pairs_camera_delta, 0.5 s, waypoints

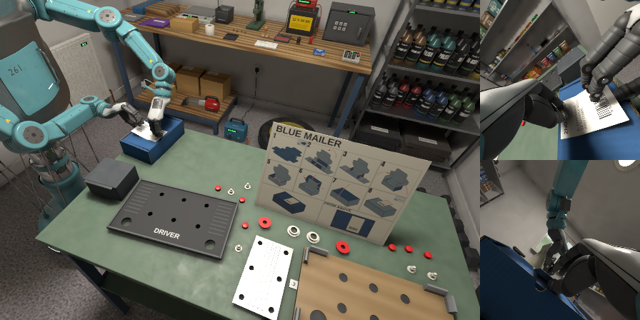R -396 -141 992, 73 66 17, 55 -41 -73, 19, tips 15 28 124, 21 62 125, 4 62 125. L -317 -104 978, -7 77 64, 5 -63 77, 0, tips 15 -46 123, 22 -51 125, 4 -46 123. Base. Camera 1540, 6 -71 -70

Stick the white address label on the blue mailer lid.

R: position x=-49 y=+20 z=-55 rotation rx=+3.0 ry=-13.3 rz=-4.1 grip=-2 thumb thumb_x=-1 thumb_y=+2 thumb_z=+0 index index_x=+0 index_y=+0 index_z=+0 middle middle_x=+0 middle_y=+0 middle_z=+0 | L: position x=+0 y=+4 z=+7 rotation rx=+0.3 ry=+0.6 rz=-0.1 thumb thumb_x=+2 thumb_y=-20 thumb_z=-9 index index_x=-3 index_y=+15 index_z=-7 middle middle_x=+1 middle_y=+4 middle_z=-3 | base forward=+0 left=+0 turn_left=+0.0
